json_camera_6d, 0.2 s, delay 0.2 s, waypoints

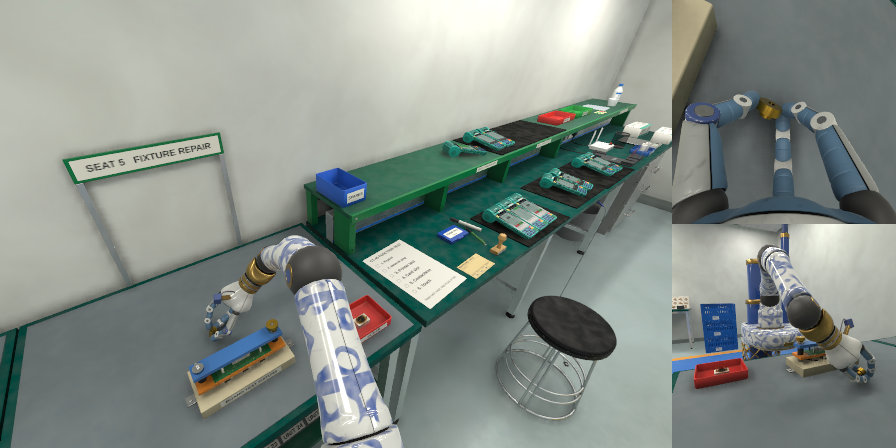R -340 282 849, -66 75 10, -45 -50 74, 17, tips 0 -38 146, 6 1 147, -5 1 148. Base. Camera 724, 0 -84 -54
{"arm": {"position": [-0.340, 0.282, 0.849], "rotation": [-0.605, -0.445, -0.660, -0.447, -0.496, 0.744], "gripper": 0.017, "thumb": [0.000, -0.038, 0.146], "index": [0.006, 0.001, 0.147], "middle": [-0.005, 0.001, 0.148]}, "base": [0.000, 0.000, 0.000]}

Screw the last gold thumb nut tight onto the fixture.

{"arm": {"position": [-0.340, 0.282, 0.849], "rotation": [-0.606, -0.445, -0.659, -0.447, -0.495, 0.745], "gripper": 0.016, "thumb": [0.000, -0.031, 0.144], "index": [-0.006, -0.004, 0.140], "middle": [0.008, -0.004, 0.140]}, "base": [0.000, 0.000, -0.001]}
